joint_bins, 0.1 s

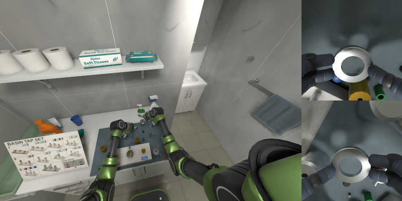R joints -7 20 81 23 -67 144, 640 -114 984, 0 0 -100, -76 -65 0, 44, tips 0 -30 129, 12 31 131, -12 31 131. L joints -11 12 89 30 -75 129, 570 72 969, 0 1 -100, 49 -87 0, 44, tips 0 30 128, 12 -31 131, -12 -31 131. Torso joints 781. Base. Camera 117 -17 1792, 71 -14 -69, -19 -98 0

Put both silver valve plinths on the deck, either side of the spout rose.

124 119 142 128 123 128 59 128 128 128 128 128 128 128 128 128 136 121 140 131 120 124 59 128 128 128 128 128 128 128 128 128 128 128 128 128
